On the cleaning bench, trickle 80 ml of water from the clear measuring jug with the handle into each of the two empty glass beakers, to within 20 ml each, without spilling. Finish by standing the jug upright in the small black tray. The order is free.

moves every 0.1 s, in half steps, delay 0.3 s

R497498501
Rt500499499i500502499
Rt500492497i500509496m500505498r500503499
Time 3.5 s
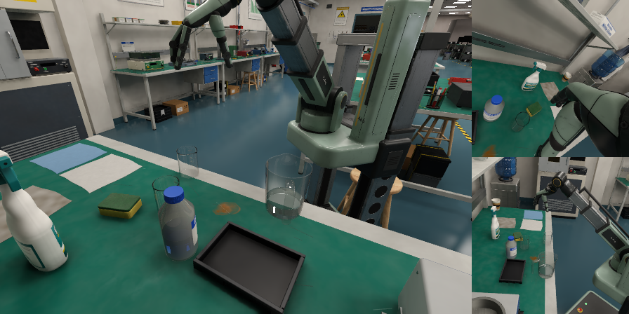C528 R482515389500600500403500475096t515488623i521606624m504606625r487607622e521479414

R499500502t498485492i500516491m500514492r500510495
Rt499480487i500524484m500516488r500514491
Rt499483487i500518486m500515488r500520485
Rt499490490m500512490r500514488
Rt501496495i500504495m500508494r500510492
hold
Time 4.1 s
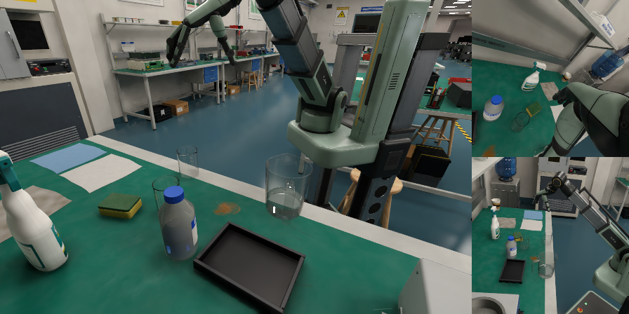C528 R482515389500600500403500475096t514474616i521620618m504618618r487615617e521479414

hold
R492512497496496499500
R482534490492492499500
R470562477481484500500
R461588466472476501500
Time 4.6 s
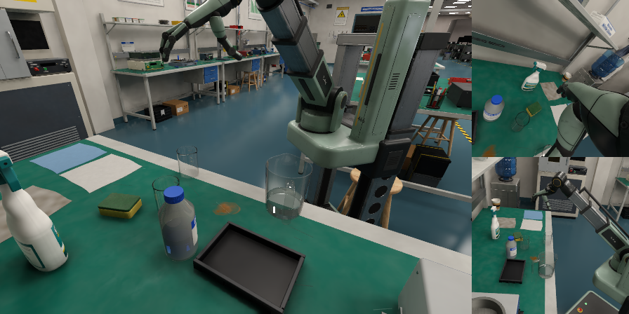C528 R482515389500600500403500475096t515464606i521630607m504630608r487631605e521479414

R460604457461472503500
R462610449452470505500
R470600445445472507500
R481586445440476509500
R490566448437482510500
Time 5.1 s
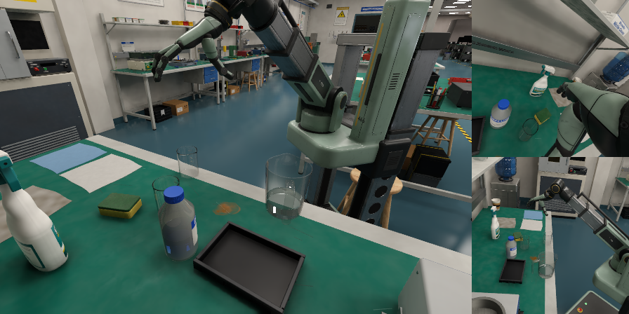C528 R477527384501599488407496464096t515464606i521630607m504630608r487631605e516491418

R498548451435488512500
R502528456434494513500
R507514460434498513500
R514502467436504514500
R516492472436508514500
